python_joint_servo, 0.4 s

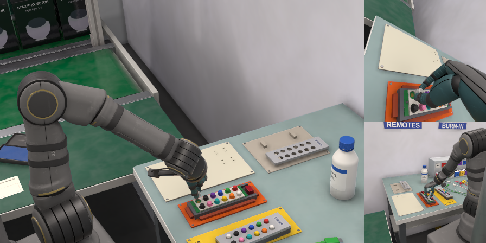R joints 88 -13 72 137 70 46 -105, 395 21 49, 1 1 -100, 77 64 2, 2, tips 13 29 104, 13 50 105, 6 37 60. Torso joints 495. Base. Camera -159 -921 965, 41 73 -55, 84 -53 -8
arm.servo_j([1.540, -0.235, 1.260, 2.390, 1.215, 0.807, -1.831])
arm.gripper.move(0.002)
arm.move_thumb(0.013, 0.029, 0.104)
arm.move_index(0.013, 0.050, 0.105)
arm.move_middle(0.006, 0.037, 0.060)
torso.move(0.495)
base.move(0.000, 0.000, 0.000)

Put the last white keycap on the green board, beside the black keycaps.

arm.servo_j([1.593, -0.145, 1.338, 2.397, 1.187, 0.720, -1.847])
arm.gripper.move(0.000)
arm.move_thumb(0.013, 0.031, 0.104)
arm.move_index(0.013, 0.048, 0.105)
